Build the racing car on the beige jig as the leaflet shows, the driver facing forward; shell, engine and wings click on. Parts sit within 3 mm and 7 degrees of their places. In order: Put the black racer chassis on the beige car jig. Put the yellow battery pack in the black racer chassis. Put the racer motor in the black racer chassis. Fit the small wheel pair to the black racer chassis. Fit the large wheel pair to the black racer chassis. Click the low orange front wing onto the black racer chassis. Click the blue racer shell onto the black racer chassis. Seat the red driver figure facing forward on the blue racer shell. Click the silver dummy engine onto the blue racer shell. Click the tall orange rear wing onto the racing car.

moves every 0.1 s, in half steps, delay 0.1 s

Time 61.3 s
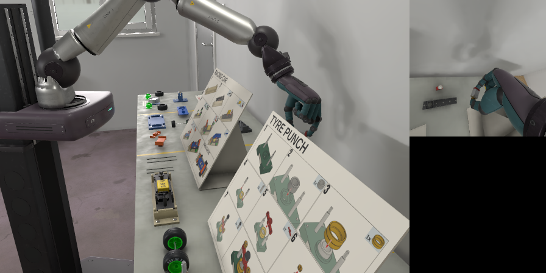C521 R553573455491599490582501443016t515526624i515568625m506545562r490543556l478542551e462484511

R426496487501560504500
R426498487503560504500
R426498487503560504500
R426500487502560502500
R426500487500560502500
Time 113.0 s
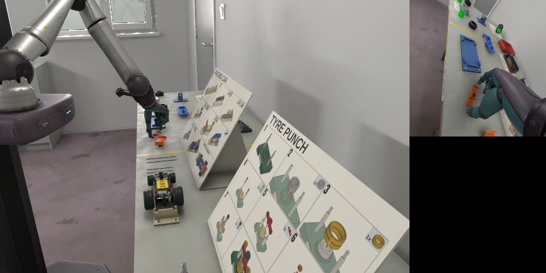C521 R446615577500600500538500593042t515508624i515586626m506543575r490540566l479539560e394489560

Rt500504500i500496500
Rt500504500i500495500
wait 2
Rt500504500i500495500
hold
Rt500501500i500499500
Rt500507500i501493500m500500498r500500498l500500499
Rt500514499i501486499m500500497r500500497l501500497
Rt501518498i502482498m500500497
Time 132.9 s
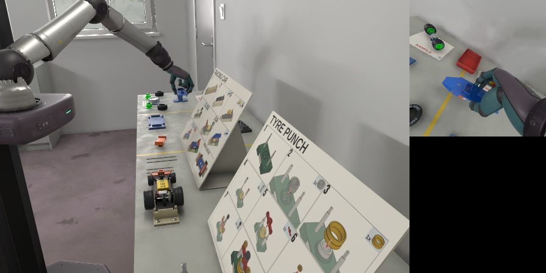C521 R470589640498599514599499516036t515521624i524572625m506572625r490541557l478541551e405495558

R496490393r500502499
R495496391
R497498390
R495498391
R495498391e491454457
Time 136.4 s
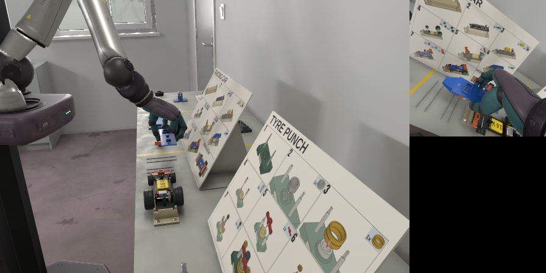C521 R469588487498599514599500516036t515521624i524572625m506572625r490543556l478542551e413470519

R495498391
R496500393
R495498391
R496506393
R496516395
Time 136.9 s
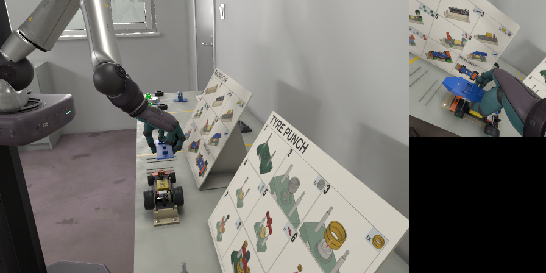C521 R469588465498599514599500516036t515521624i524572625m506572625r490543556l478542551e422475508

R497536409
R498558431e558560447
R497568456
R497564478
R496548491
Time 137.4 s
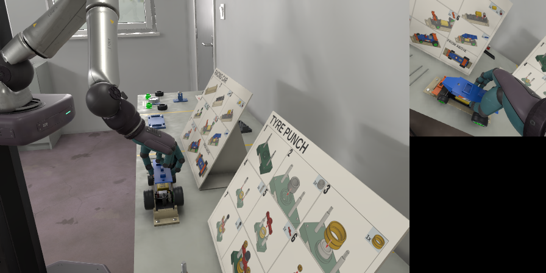C521 R468599452498599514599500516036t515521624i524572625m506572625r490543556l478542551e433486497

R497526496
hold
hold
R498500500
hold
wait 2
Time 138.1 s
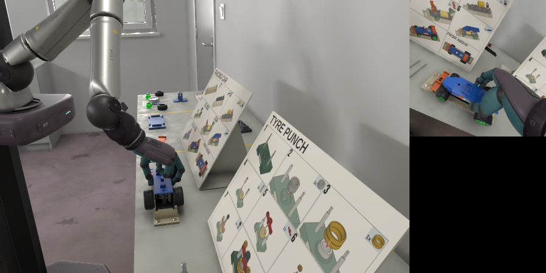C521 R468603451498599514599500516037t515520624i524572625m506572625r490543556l478542551e435488496

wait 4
R500500500498500500500
R500504502498502498500
R500506502
R498510502
R500510500
R498512498
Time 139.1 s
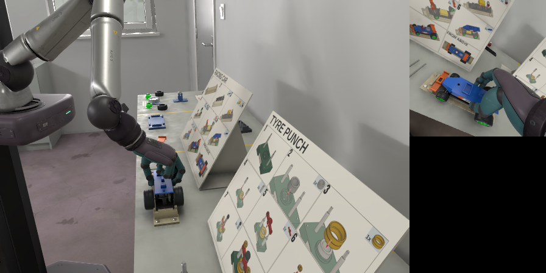C521 R469604452499599513599499515037t515520624i524572625m506572625r490543556l478542551e435489496

R498514498
R498514500
R498514500
R498512500
R498516500
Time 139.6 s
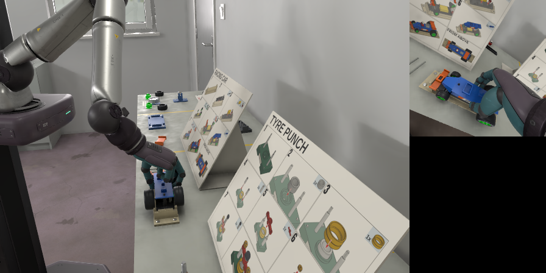C521 R469606451499599513599499515037t515520624i524572625m506572625r490543556l478542551e436491495

R498520500
R498524500
R498526500
R498528500
hold
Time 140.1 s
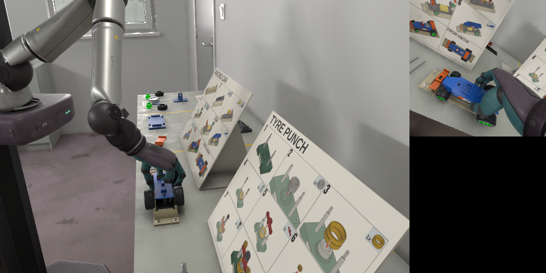C521 R469607451499599513599499515037t515519624i524571625m506571625r490543556l478542551e437491495

hold
R498512500
R498500498t503533490i498485496m500485495
R498498498t501512498i499495499m500495499
Rt500499500i500501500m500501500
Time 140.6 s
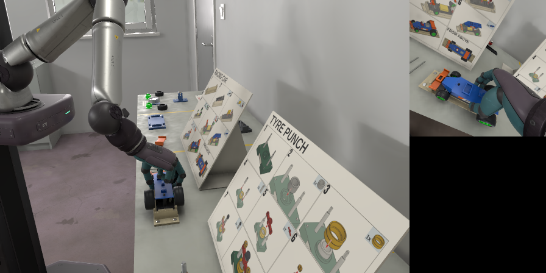C521 R469606451499599513599499515038t515518624i524571625m507572625r490543556l478542551e436491495

Rt500497500i500503500m499503500
Rt500496500i500505500m500505500
Rt500493500i500510500m500510500r500498504l500499504
Rt500495500i500507500m500507500r500499503l500499503
Rt500498500m500503500r500498507l501498506
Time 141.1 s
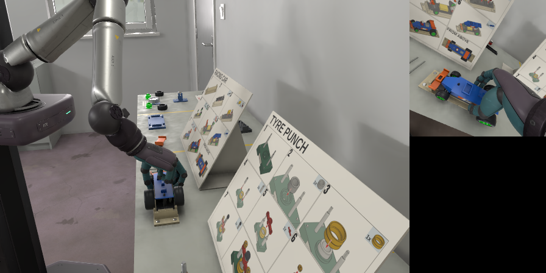C521 R469606451499599513599499515055t515511624i524581625m506581625r490542559l478541553e436491495

Rt500501500r500500504l500500503
Rt500502500i499500500r500500504l500500503
R498496500r500500502l500500502
Rr500500502
hold
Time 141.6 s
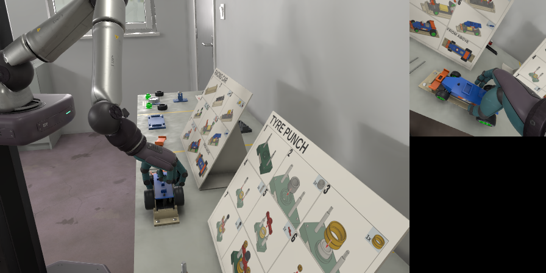C521 R469606451499599513599499515054t515512624i523581625m506580625r490541564l478540558e436490495

Rr500499501l500500501
Rr500499501
hold
Rr500500501
Rl501499501
hold
R500502500
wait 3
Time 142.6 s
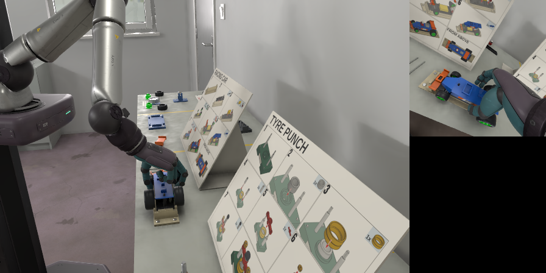C521 R469606452499599513599499515054t515512624i523581625m506580625r490540566l479539560e436491495

hold
R498484500498500498500t500505500i500495500m500496500
R498468500495500497500e488480519
R496444501493500495500t500505500i500495500m500496500e473462528
R496426503491500496500t500500501i501500500m500501500
R496416501491500496500t501510499i500495500m500496500r500500499l500500499
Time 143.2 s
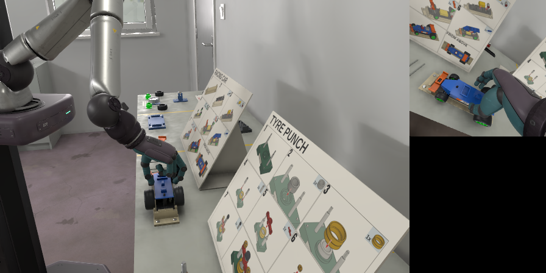C521 R469599452501600510599498515044t515517624i524576625m506577625r490540566l479539560e433486499

R498414502491500496500t502523495i499489498m500489497r500500497l500500497
R496430501491500498500t500506499i500497500m500497500r500500499l500501500
R498446500493500497500t499494501i500503501m500502501r500500501l500500501
R498468500i501506501
hold
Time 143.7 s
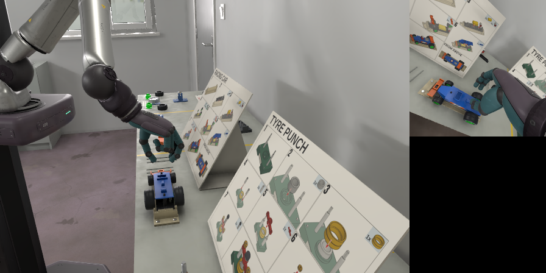C521 R469586452503600504599496515037t515522624i524574626m506574625r490540566l479539559e424476504

hold
R498498498
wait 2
Re494494491
Re480478472
Re465464452
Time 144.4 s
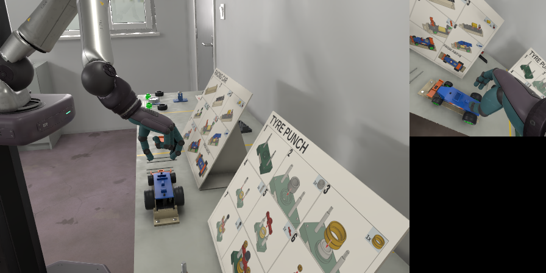C521 R469585452503600504599497515040t515520624i524575625m506575625r490540566l479539560e422474502

Re456458438
Re453460434
Re453464434
Re454470436
Re456474438
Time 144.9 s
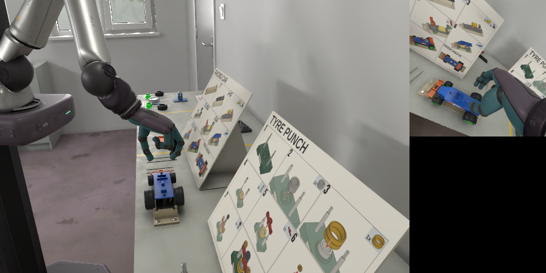C521 R469586452503600504599497515040t515520624i524575625m506575625r490540566l479539560e413466489

Re462480447
hold
hold
hold
hold
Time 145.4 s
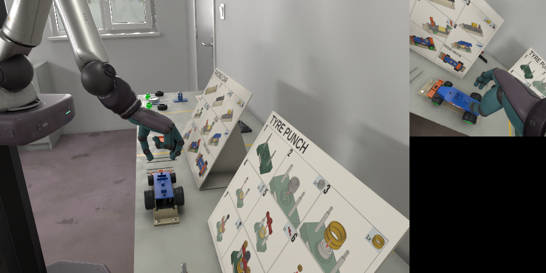C521 R469585452503600504599496515040t515520624i524575625m506575625r490540566l479539560e409464483

hold
B503498500
B514493500
B528486500
B540480500
B543477500
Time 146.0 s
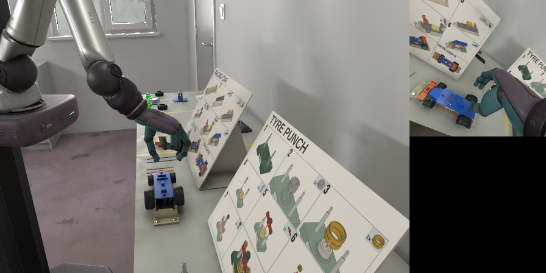C521 R478585445503600504599496515040t515520624i524575625m506575625r490540566l479539560e418464476

B538480500
B526486500
hold
hold
hold
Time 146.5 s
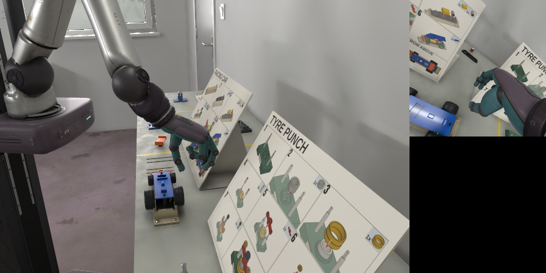C521 R488585437503600504599496515040t515520624i524575625m506575625r490540566l479539560e428464468

hold
hold
hold
hold
R500496502t500502500i500499500m500499500
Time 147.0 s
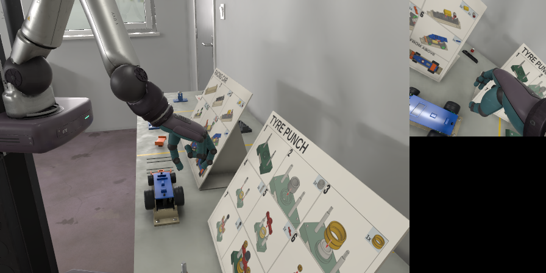C521 R488585437503600504599496515040t515520624i524575625m506575625r490540566l479539560e428464468

R511486506t500506500i500495500m500495500
R527474513
R548454525500498500500t500504500i500495500m500495500
R569436537502496498500t500504499i499498500m500498499
R585422545t501511497i499495499m500495498r500500498l500501498
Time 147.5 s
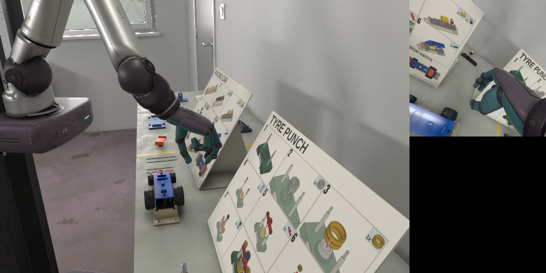C521 R495579440503600504599496516028t515526624i524569625m506569625r490540566l479539560e426463472

R599420551502496498500t500503500i500499500m500498500r499500500l501500500
R610428555502496498500t501506499i500497500m500496500r500500498l500500498
R616442557502494498500t499493502i500502501m500502502r500500501l500500501
R623466560504494499500l500500501
R625488561504494499500i500502500m500503500
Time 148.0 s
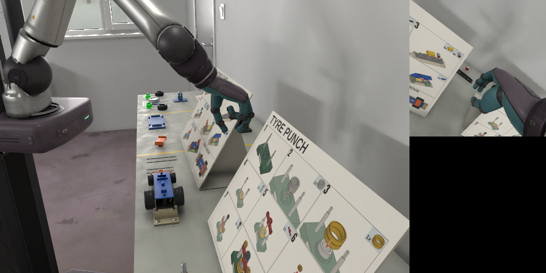C521 R517566452504600506598495520025t515528624i523568626m506567626r490540565l478539559e430464479

R625514561504494499500
R623532560504494497500
R621546560504492497500
R621554558504492499500
R620558556504492499500
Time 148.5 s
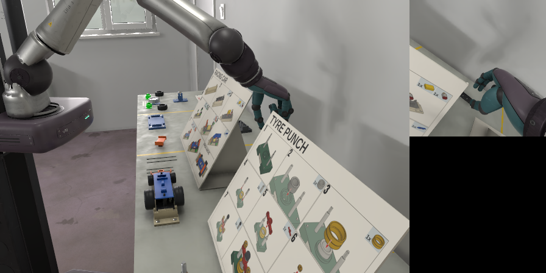C521 R543572464503600509597495524028t514525625i523568625m506568625r490540566l479539560e446479483

R617562553504494499500
R602570540504494497500
R583580523504496497500
R555588501504498497500
R533592483504498497500e537582462
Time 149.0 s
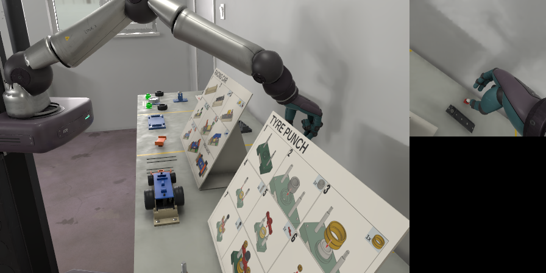C521 R563587472502599511596495528028t514525625i523568625m506568625r490540566l479539560e461500483

R514590470
R505584464
R500564471
R498544480
R498524488
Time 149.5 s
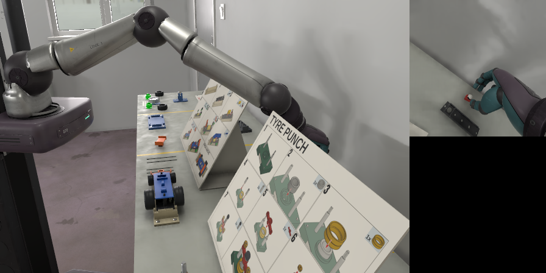C521 R565603467503599512596494529028t514525625i523568625m506568625r490540566l479539560e465511477

R496512493
R497506496
hold
hold
R498498498
hold
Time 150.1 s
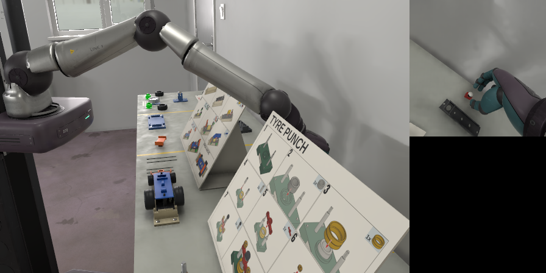C521 R565605466503599512596493529028t514525625i523568625m506568625r490540566l479539560e466513476

hold
hold
hold
R496496499
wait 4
R503510504
R508522509
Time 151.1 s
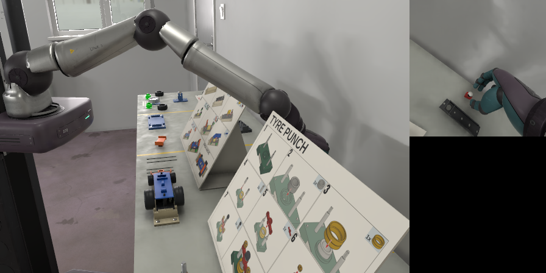C521 R565604466503599512596493529028t514525625i523568625m506568625r490540566l479539560e466512476

R508536509
R506542507t501507499i500496500m500496500
R500544502502500498500
R500538500t500506500i500495500m500496500
R500526498t500503500i500495500m500496500
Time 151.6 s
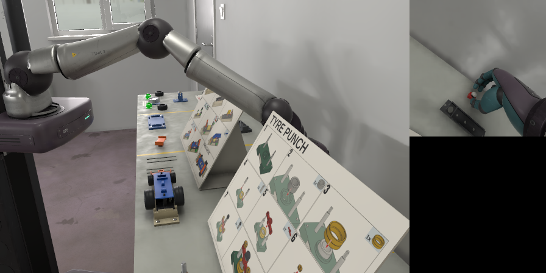C521 R567612468503599512596493529019t515531624i523565625m506565625r490540566l479539560e467519475

Rt500502500i500495500m500496500
Rt500504500i500495500m500496500
Ri500495500m500496500
Rt500499500i500499500m500496500
Rt500503499i500498499m500499499
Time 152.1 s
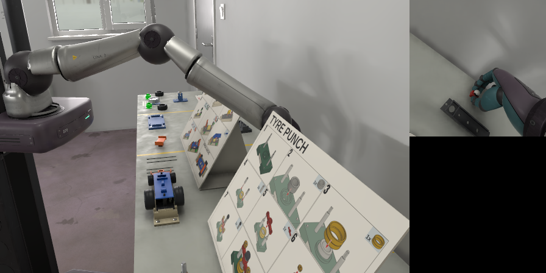C521 R567614468504599512596492529012t515533625i524559626m506560625r490540566l479539560e468521475

Rt501509497i499496498m500498498r500500498l500500498
Rt501515495i499494498m500496498r500500497l501500497
Rt501515495m500495498
Rt501513496i499493498r500500497l501501497
R498486498498500500500m500494497r500500497
